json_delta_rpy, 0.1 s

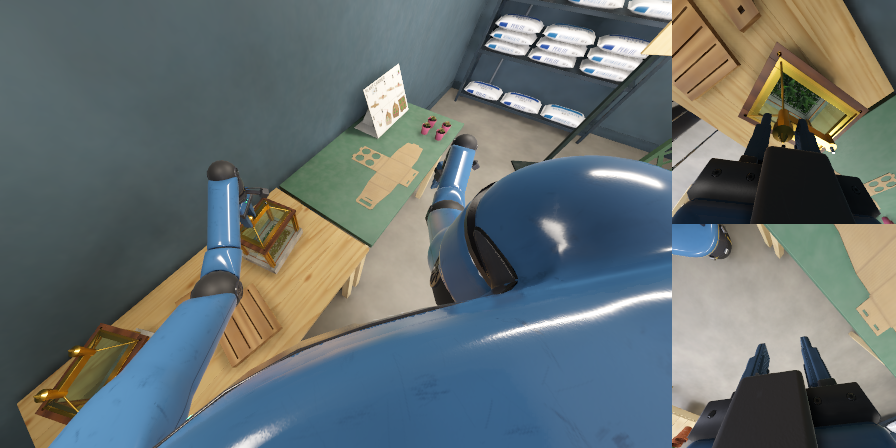R 442 -690 245, 0 0 -100, 98 -20 0, 46. L 633 34 283, 0 0 -100, 86 -51 0, 36. Base. Camera 92 -32 957, 48 -25 -84, -46 -89 0

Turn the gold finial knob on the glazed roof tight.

{"left": {"rotation": {"roll": 0.0, "pitch": 0.0, "yaw": 6.3}, "grip": 0.00}}
